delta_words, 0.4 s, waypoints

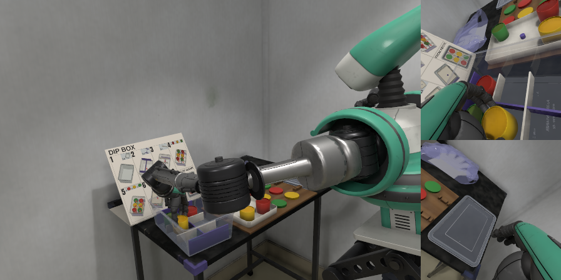R 559 342 1238, 0 100 1, -66 -1 75, 96, tips 15 -12 123, 21 106 124, 4 106 125, -13 107 122, -28 104 102. L -130 486 892, 1 100 -1, -26 -1 -97, 47, tips 15 -16 124, 24 -79 125, 6 -78 125, -10 -42 56, -22 -42 51. Base. Camera 1341, -1 24 97, 100 5 0

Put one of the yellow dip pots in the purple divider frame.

R down 1t500500500i500500500m500500500r500500500l500500500 L right 1 down 18 tipaway 1 ccw 1 close 15t501486498i499509499m500506499r500500500l500500500 B500499500
